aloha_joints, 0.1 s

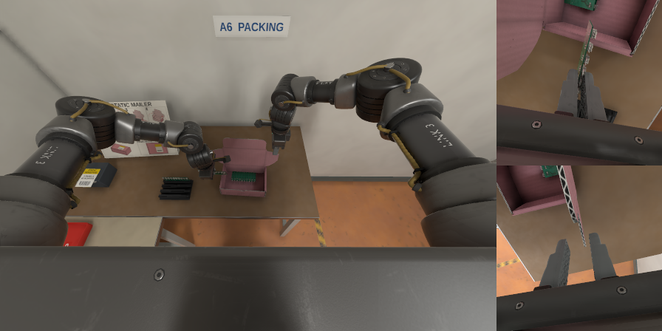R joints 88 9 -114 72 -66 5 -112, 581 -118 1017, 0 0 -100, 100 -6 0, 26. L joints 77 22 -115 98 -56 -30 -112, 513 165 940, 26 -2 -96, -96 6 -27, 6. Torso joints 936. Base. Head 0 58. Camera 120 1 1618, 53 0 -85, 0 -100 0
[1.345, 0.391, -2.001, 1.706, -0.979, -0.525, -1.952, 0.06, 1.528, 0.154, -1.984, 1.252, -1.157, 0.086, -1.957, 0.23, 0.936, 0.000, 0.000, 0.000, 0.002, 1.010]

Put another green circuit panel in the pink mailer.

[1.317, 0.234, -1.985, 1.639, -1.021, -0.607, -1.853, 0.05, 1.528, 0.155, -1.984, 1.253, -1.157, 0.086, -1.957, 0.23, 0.936, 0.000, 0.000, 0.000, 0.002, 1.010]
